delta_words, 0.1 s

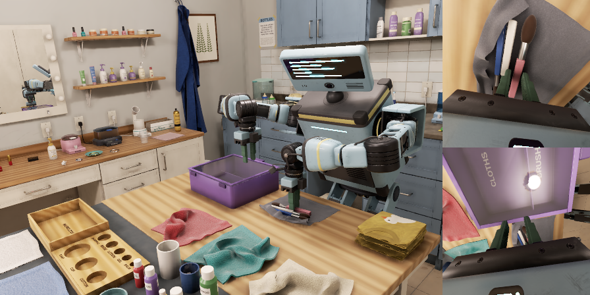R 84 440 1363, 0 100 1, 77 -1 64, 33. L 237 591 1214, -1 100 -1, 66 1 75, 23. Base. Camera 619, -2 27 96, 100 7 0

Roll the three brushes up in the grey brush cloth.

R right 0 tipaway 0 L right 0 B500500500
